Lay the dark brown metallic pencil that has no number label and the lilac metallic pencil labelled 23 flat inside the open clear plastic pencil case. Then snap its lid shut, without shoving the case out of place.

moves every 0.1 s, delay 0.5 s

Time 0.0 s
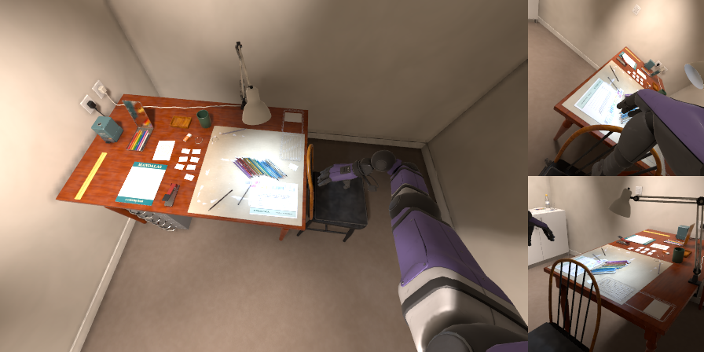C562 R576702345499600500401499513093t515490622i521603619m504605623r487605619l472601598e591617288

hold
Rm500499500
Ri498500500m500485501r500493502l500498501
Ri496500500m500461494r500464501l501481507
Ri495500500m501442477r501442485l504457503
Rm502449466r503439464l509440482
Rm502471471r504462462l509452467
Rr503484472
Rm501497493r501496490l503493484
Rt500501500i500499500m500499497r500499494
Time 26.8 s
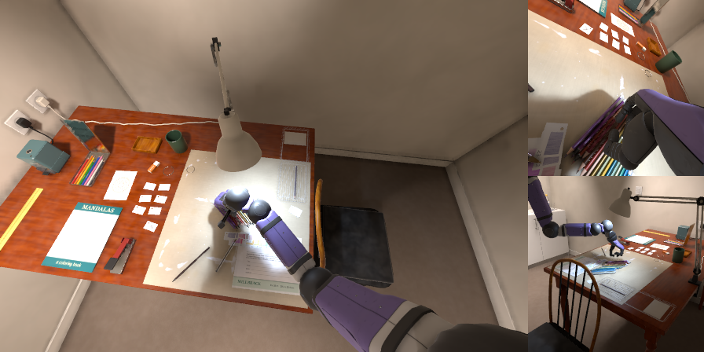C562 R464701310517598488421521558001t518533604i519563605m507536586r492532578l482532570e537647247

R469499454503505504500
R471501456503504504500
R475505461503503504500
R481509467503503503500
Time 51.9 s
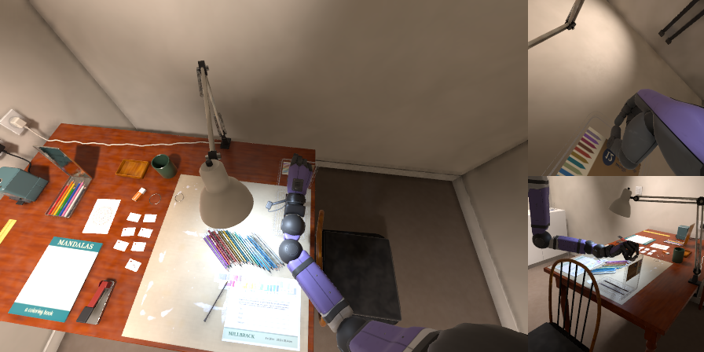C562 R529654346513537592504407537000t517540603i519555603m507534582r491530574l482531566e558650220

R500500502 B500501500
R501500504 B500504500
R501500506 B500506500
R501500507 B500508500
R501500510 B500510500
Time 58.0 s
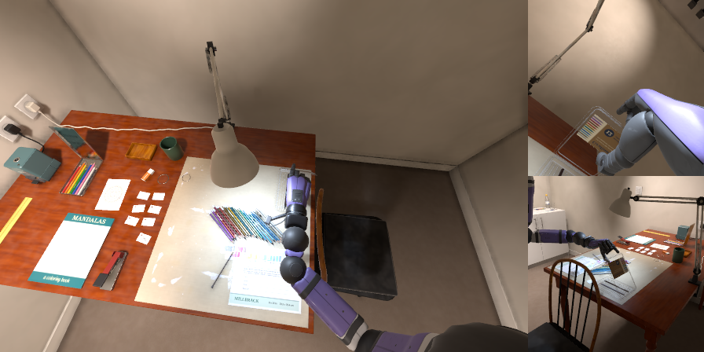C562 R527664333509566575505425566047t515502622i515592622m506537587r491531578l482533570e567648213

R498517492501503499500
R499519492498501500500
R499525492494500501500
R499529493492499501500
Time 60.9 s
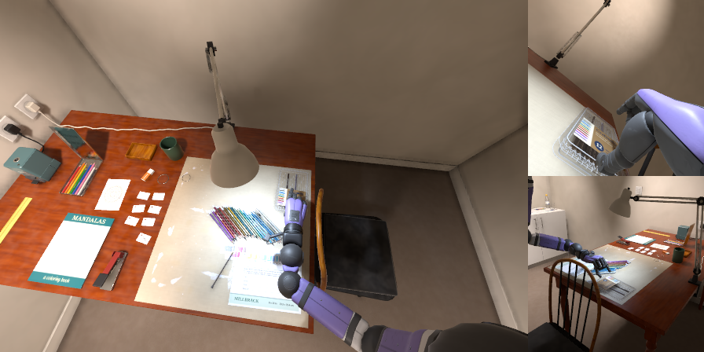C562 R529692322510577563509436576047t515503622i515592622m506537587r491531578l482533570e571647216

R501513500t501488500
R501511501t501483501
Rt502478501
R501503502t502475501
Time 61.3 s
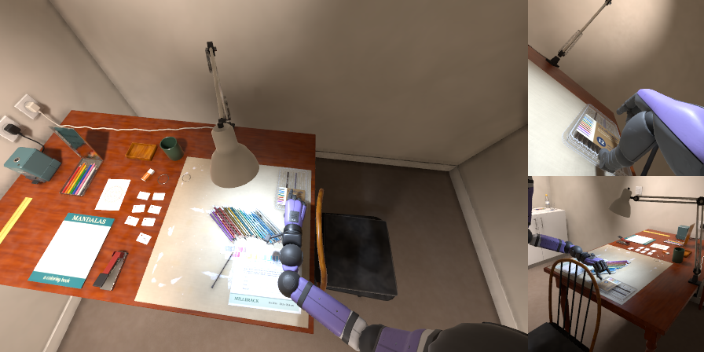C562 R528696322510577563509436576041t515508622i515592622m506537587r491531578l482533570e570648216

R502496503t502471500
R502489502t503470498
R501482499t502473497
R502471497t500497499
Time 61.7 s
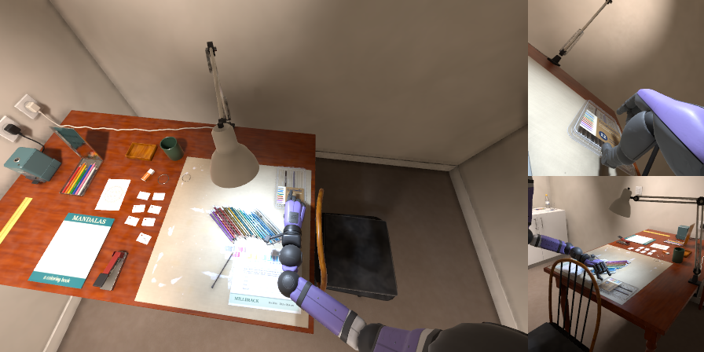C562 R528698322510577563509436576033t514516621i515592622m506537587r491531578l482533570e569648216

R504465494t499512501
R508463487t499515501
R509463482
R510467481t499504500
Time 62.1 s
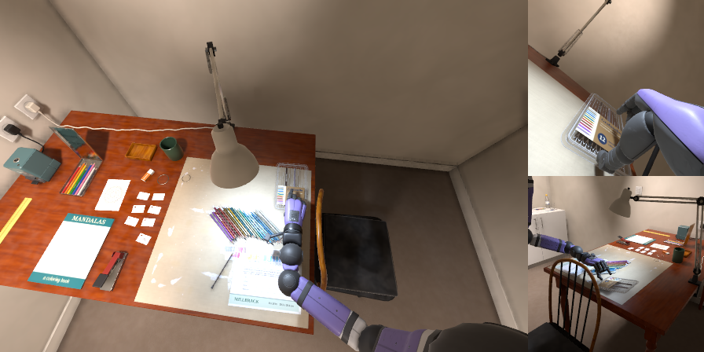C562 R529695323510577563509436577053t516496622i515592622m506537587r491531578l482533570e570648216

R509473483
R507480487500500500500
R505486490
R503492495
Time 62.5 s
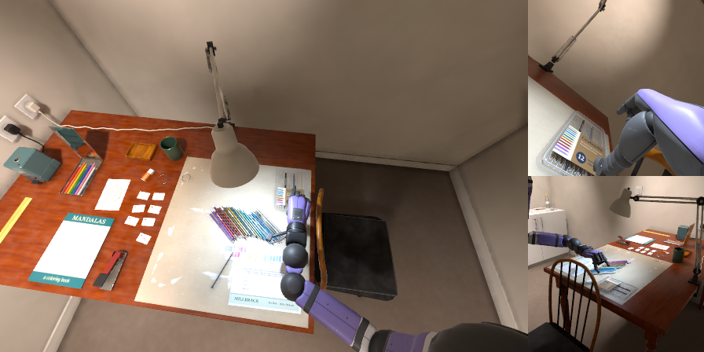C562 R530681320510577563509436576051t516498622i515592622m506537587r491531578l482533570e575646213

hold
R500500500
hold
hold
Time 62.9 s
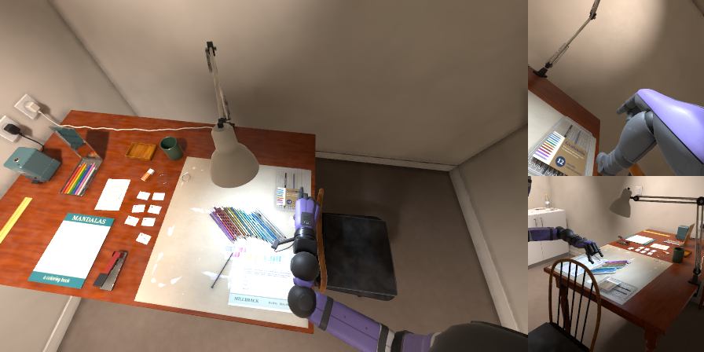C562 R534669313510577563509436576047t515502622i515592622m506537587r491531578l482533570e584643214

hold
hold
hold
hold
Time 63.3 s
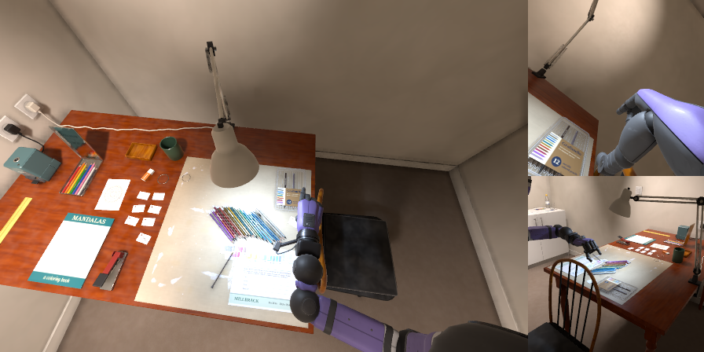C562 R535667312510577563509436576047t515502622i515592622m506537587r491531578l482533570e586643215

hold
hold
hold
hold
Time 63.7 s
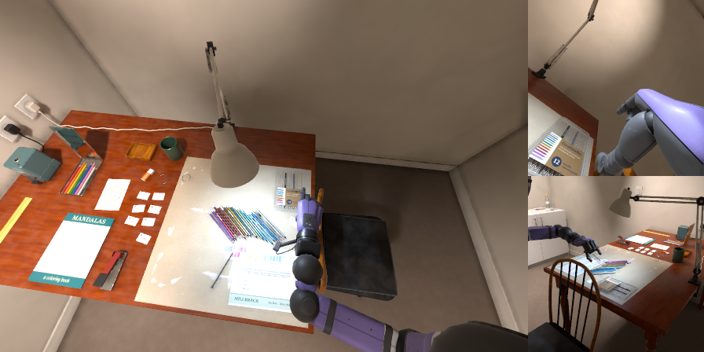C562 R535667312510577563509436576047t515502622i515592622m506537587r491531578l482533570e586643215

hold
hold
hold
hold
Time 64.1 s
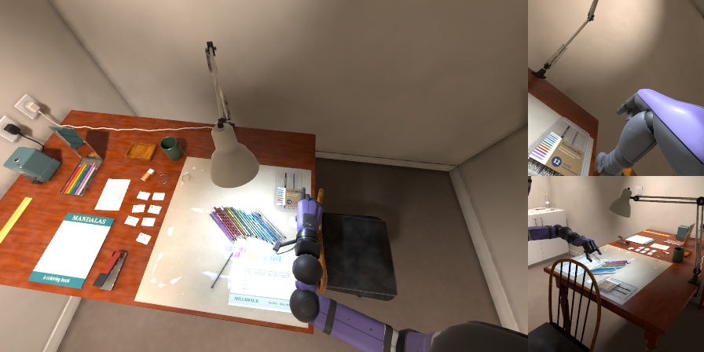C562 R535667312510577563509436576047t515502622i515592622m506537587r491531578l482533570e586643215

done
